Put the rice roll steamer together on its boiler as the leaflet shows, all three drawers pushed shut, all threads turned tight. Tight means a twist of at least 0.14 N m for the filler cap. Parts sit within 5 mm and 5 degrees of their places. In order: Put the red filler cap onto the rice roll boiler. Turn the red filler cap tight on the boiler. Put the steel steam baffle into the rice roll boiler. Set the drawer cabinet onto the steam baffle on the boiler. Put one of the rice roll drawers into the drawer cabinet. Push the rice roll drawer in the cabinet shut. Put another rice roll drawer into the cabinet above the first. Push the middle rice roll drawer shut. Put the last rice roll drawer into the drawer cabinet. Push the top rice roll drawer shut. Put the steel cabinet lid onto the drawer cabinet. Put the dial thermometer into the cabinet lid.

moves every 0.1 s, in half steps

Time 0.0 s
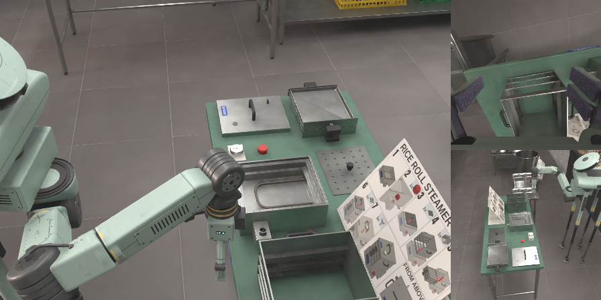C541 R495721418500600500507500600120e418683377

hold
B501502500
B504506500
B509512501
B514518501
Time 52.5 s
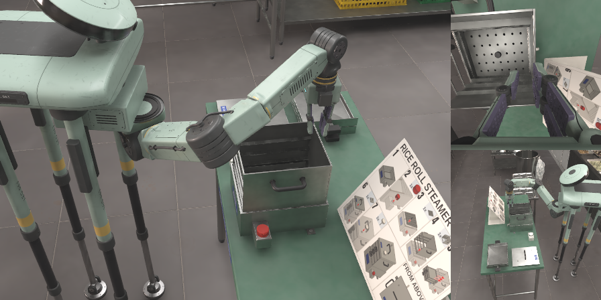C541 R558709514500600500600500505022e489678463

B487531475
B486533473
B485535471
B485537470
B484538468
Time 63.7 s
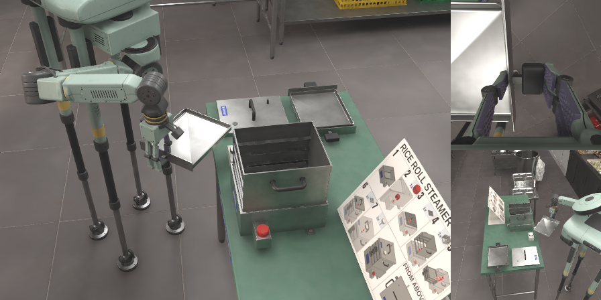C541 R447744521500600500444500417051e365698550

R425508423500538500500e465504534
R435512421500548500500e480502521
R453512418500560500500e496498505
R474510423500566500500
R495508433500566500500
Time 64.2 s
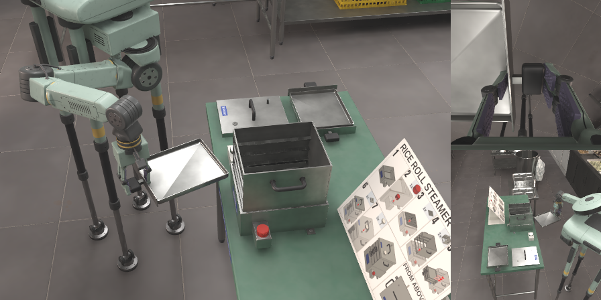C541 R433747500499600501410500457051e361698554

R509506447499556498500
R522502468499536498500
R528500488499518498500
R529498499
R524498503
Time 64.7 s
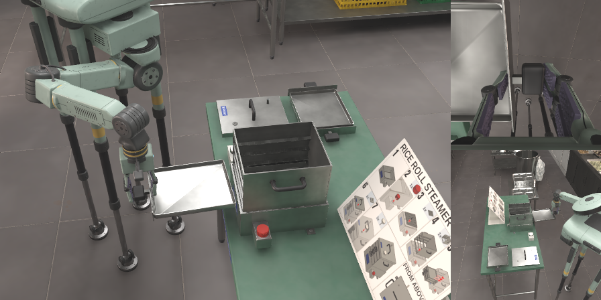C541 R438748494499600500402499481051e367695549

hold
hold
hold
R503498500499500496500
R507498503
R507498503
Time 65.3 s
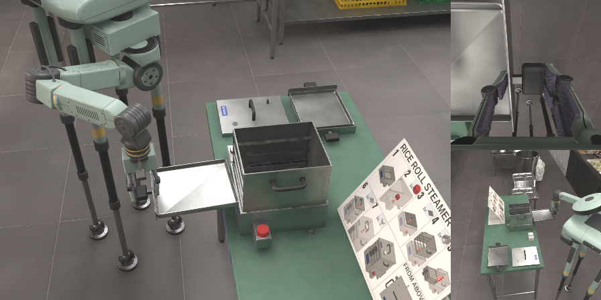C541 R440748494500600499402500480051e368695548

R507498503502500496500
R507498503
R508498501
R508498501
R508498501
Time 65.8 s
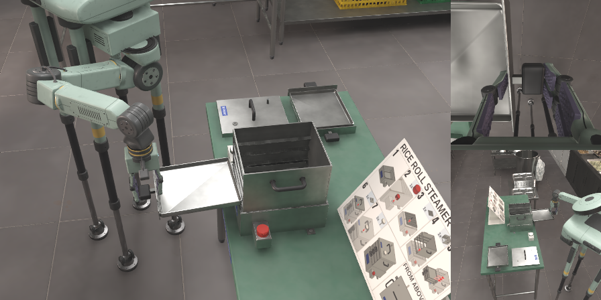C541 R443748495501600500402501480051e369695547

R507498500
R506498498
R507498495
R509498496
R510500498
